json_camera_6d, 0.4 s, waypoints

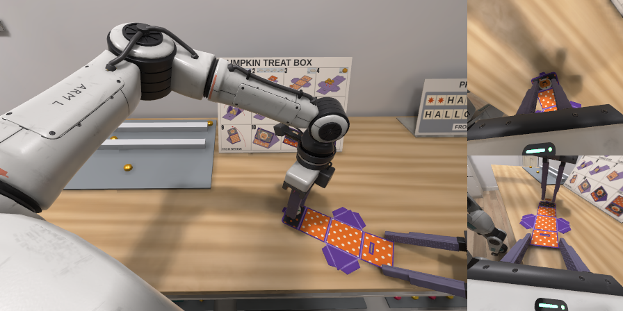R 345 214 475, -73 9 68, 51 -59 63, 75. L 156 129 544, 0 73 68, 64 -52 56, 35. Base. Head 31 43. Camera 498, 0 -73 -68
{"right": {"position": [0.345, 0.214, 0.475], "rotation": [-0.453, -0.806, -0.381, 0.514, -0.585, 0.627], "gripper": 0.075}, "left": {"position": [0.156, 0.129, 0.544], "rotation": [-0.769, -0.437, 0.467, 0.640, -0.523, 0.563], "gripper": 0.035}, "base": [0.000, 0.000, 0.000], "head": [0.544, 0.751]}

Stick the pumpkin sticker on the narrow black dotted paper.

{"right": {"position": [0.345, 0.214, 0.475], "rotation": [-0.453, -0.806, -0.381, 0.514, -0.585, 0.627], "gripper": 0.070}, "left": {"position": [0.158, 0.138, 0.551], "rotation": [-0.766, -0.436, 0.473, 0.643, -0.524, 0.559], "gripper": 0.033}, "base": [0.000, 0.000, 0.000], "head": [0.543, 0.751]}
